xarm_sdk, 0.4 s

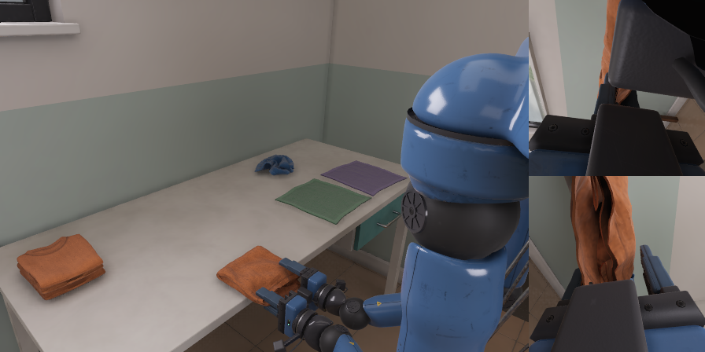R 530 -57 803, 100 0 0, 0 0 100, 63. L 511 55 805, 100 0 0, 0 0 -100, 10. Base. Camera -14 640 1484, 61 -68 -40, -74 -68 2
right.set_servo_cartesian([529.6, -56.9, 803.1, 89.8, 0.0, 90.2])
right.set_gripper_position(570)
left.set_servo_cartesian([510.6, 55.1, 804.7, -90.1, 0.2, -89.8])
left.set_gripper_position(93)
base.move(0.0, 0.0, 0.0)

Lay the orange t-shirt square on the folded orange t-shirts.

right.set_servo_cartesian([518.2, -58.9, 804.8, 89.8, 0.0, 90.1])
right.set_gripper_position(483)
left.set_gripper_position(46)
